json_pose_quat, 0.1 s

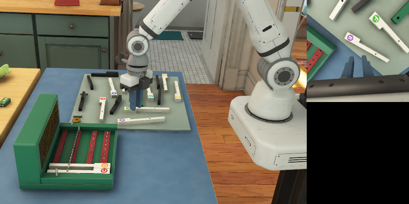R 525 -45 973, 0 0 -100, -75 -66 0, 19. Camera 647 1046 1571, -15 -87 -47, -99 14 5
{"arm": {"position": [0.525, -0.045, 0.973], "rotation": [0.002, -0.910, 0.414, -0.001], "gripper": 0.019}}

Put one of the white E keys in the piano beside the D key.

{"arm": {"position": [0.486, -0.097, 0.973], "rotation": [0.002, -0.869, 0.495, -0.001]}}
